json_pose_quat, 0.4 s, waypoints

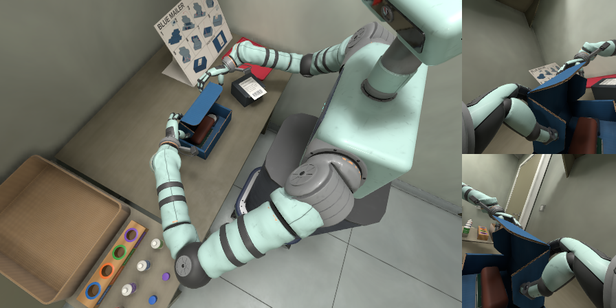R 494 -69 909, -1 65 -76, 70 55 46, 55, tips 14 6 104, 18 73 105, 3 73 105. L 492 115 910, 1 -65 -76, -72 52 -46, 55, tips 13 -6 105, 18 -74 105, 3 -72 105. Base. Camera 173 421 1574, 16 -39 -91, -88 -47 5
{"right": {"position": [0.494, -0.069, 0.909], "rotation": [0.137, -0.351, -0.869, -0.321], "gripper": 0.055, "thumb": [0.014, 0.006, 0.104], "index": [0.018, 0.073, 0.105], "middle": [0.003, 0.073, 0.105]}, "left": {"position": [0.492, 0.115, 0.910], "rotation": [0.132, 0.368, -0.863, 0.321], "gripper": 0.055, "thumb": [0.013, -0.006, 0.105], "index": [0.018, -0.074, 0.105], "middle": [0.003, -0.072, 0.105]}, "base": [0.000, 0.000, 0.000]}

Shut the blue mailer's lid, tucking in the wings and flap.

{"right": {"position": [0.471, -0.069, 0.883], "rotation": [0.072, -0.269, -0.875, -0.395], "gripper": 0.054, "index": [0.018, 0.073, 0.106]}, "left": {"position": [0.469, 0.115, 0.884], "rotation": [0.063, 0.283, -0.871, 0.396], "gripper": 0.054, "thumb": [0.014, -0.006, 0.105], "index": [0.018, -0.072, 0.105]}}
